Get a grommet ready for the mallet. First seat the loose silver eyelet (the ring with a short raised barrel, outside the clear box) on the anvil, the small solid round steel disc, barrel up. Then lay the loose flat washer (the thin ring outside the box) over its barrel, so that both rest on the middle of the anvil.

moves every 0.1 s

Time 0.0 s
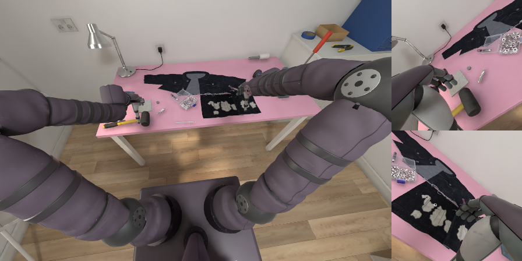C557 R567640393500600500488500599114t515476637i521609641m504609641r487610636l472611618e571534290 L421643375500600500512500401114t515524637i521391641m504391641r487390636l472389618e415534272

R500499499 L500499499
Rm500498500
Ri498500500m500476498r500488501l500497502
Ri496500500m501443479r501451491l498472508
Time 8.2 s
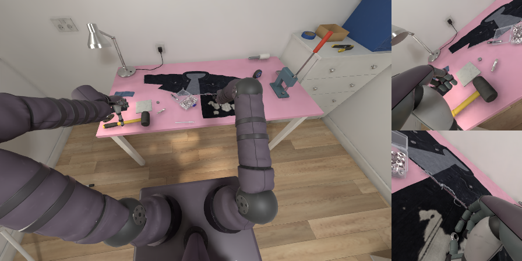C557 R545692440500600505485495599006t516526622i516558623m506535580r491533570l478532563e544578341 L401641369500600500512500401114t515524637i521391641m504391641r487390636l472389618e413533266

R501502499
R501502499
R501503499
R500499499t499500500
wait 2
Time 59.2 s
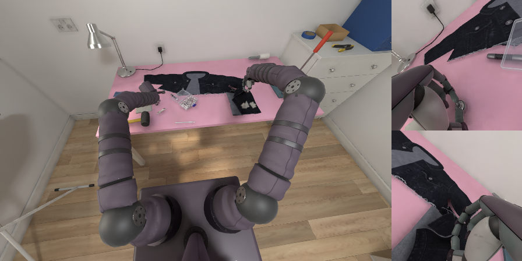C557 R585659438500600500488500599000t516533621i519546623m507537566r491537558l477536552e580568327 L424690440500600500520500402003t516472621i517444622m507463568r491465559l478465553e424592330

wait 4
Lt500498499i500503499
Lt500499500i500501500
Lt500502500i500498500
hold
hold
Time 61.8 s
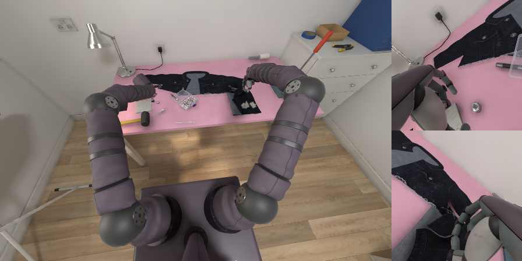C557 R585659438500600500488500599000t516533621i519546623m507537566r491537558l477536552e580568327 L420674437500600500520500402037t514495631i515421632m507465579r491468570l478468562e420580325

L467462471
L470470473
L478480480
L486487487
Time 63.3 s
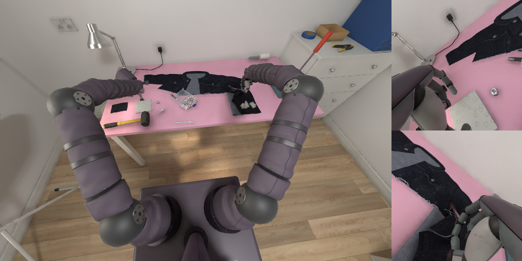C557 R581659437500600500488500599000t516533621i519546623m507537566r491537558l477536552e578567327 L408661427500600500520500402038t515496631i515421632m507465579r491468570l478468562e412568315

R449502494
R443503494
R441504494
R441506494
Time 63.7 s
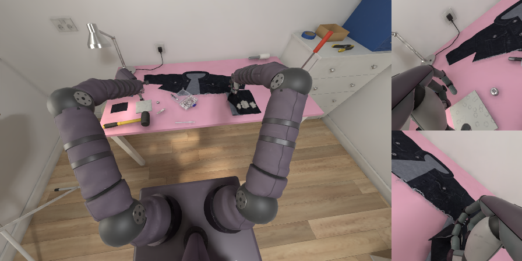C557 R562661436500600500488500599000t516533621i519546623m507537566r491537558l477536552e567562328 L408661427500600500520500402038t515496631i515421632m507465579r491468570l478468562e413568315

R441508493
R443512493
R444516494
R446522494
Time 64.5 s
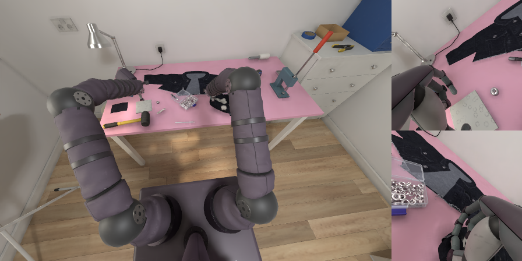C557 R526675433500600500488500599000t516533621i519546623m507537566r491537558l477536552e535564332 L408661427500600500520500402038t515496631i515421632m507465579r491468570l478468562e413568315

R454534495
R459535495
R467535496
R480528497
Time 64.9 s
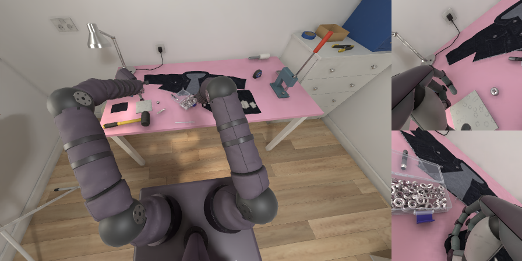C557 R513687431500600500488500599000t516533621i519546623m507537566r491537558l477536552e520572334 L408661427500600500520500402038t515496631i515421632m507465579r491468570l478468562e413568315

R489520498
hold
R499504499
hold
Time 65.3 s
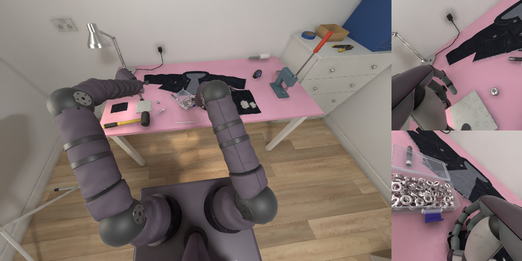C557 R511691431500600500488500599000t516533621i519546623m507537566r491537558l477536552e516576335 L408661427500600500520500402038t515496631i515421632m507465579r491468570l478468562e413568315

hold
Rt502507497i500493495m500500501r500499501l500500501
Rt501498500i499503498m500499506r500498505l501498504
Rt500488501i498516500m500498511r500498506l501496509
Rt499485501i496519500m499501509r501497509l500498507
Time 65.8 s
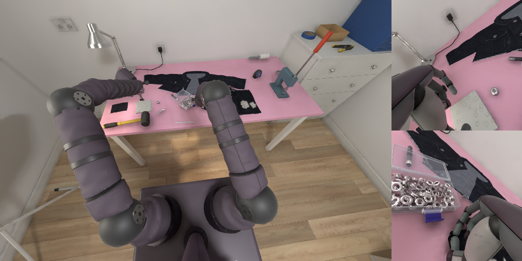C557 R511691431500600500488500599000t516529621i518551622m507536572r491534562l478533556e516576335 L408661427500600500520500402038t515496631i515421632m507465579r491468570l478468562e413568315

Ri497515501m499500507r500498508l500499506
Rm500499504
Rr500500502
Rt500499500
hold
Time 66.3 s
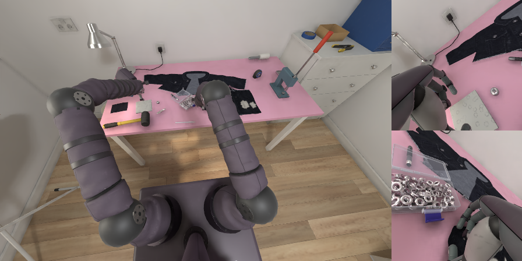C557 R511691431500600500488500599018t515518622i515566623m507535580r491532570l478532562e516576335 L408661427500600500520500402038t515496631i515421632m507465579r491468570l478468562e413568315

hold
R500495499
R501490499
R503482499
R507474498
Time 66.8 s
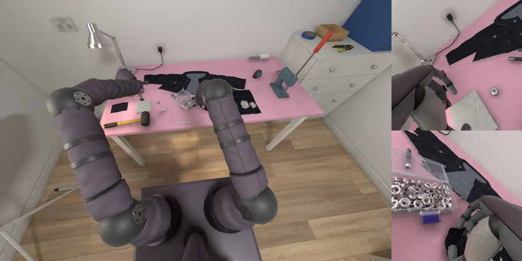C557 R512688431500600500488500599018t515517622i515566623m507535580r491532570l478532562e517574334 L408661427500600500520500402038t515496631i515421632m507465579r491468570l478468562e413568315

R516465494
R526457490
R536454485
R540457482
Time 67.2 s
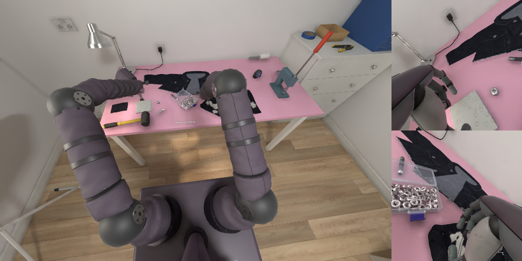C557 R520674428500600501488499599018t515517622i515566623m507535580r491532570l478532562e524564330 L408661427500600500520500402038t515496631i515421632m507465579r491468570l478468562e413568315

R539463481
R534470483
R525479487
R515486491
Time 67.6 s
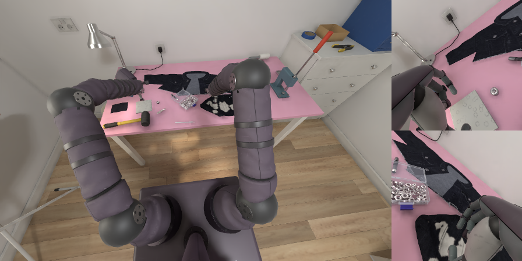C557 R531665423500600501488499599018t515517622i515566623m507535580r491532570l478532562e534553324 L408661427500600500520500402038t515496631i515421632m507465579r491468570l478468562e413568315

R507493495
L500499499
hold
hold
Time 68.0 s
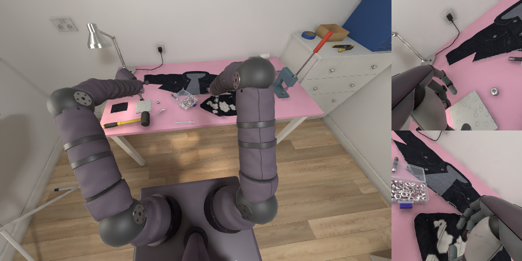C557 R532664422500600500488500599018t515517622i515566623m507535580r491532570l478532562e536552323 L408661427500600500520500402038t515496631i515421632m507465579r491468570l478468562e413568315

hold
hold
hold
hold
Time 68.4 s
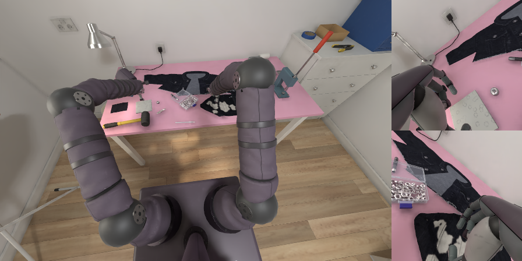C557 R532664422500600500488500599018t515517622i515566623m507535580r491532570l478532562e536552323 L408661427500600500520500402038t515496631i515421632m507465579r491468570l478468562e413568315

hold
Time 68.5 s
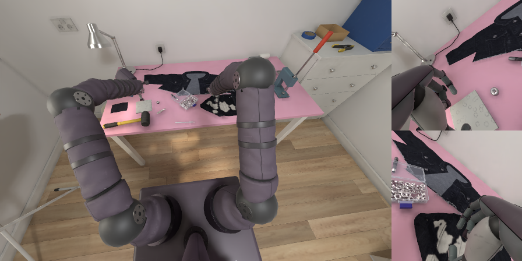C557 R532664422500600500488500599018t515517622i515566623m507535580r491532570l478532562e536552323 L408661427500600500520500402038t515496631i515421632m507465579r491468570l478468562e413568315

R501499499
hold
hold
hold
R500499499
done
